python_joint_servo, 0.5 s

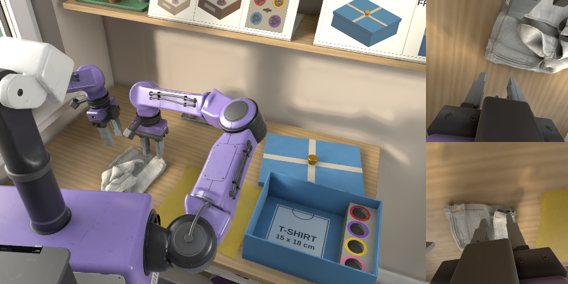R joints 115 24 65 90 -39 -92 103, 519 -73 53, 0 -1 -100, -29 -96 1, 36. L joints 113 21 63 74 -27 -88 -39, 572 65 62, -6 -20 -98, -95 31 0, 44. Torso joints 566. Base. Camera -364 -311 841, 77 4 -64, 7 -100 1
right.servo_j([2.008, 0.414, 1.136, 1.575, -0.687, -1.605, 1.800])
right.gripper.move(0.036)
left.servo_j([1.965, 0.360, 1.095, 1.287, -0.477, -1.529, -0.686])
left.gripper.move(0.044)
torso.move(0.566)
base.move(0.000, 0.000, 0.000)

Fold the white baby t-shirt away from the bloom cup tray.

right.servo_j([1.986, 0.408, 1.118, 1.582, -0.723, -1.564, 1.804])
base.move(0.000, 0.000, -0.001)
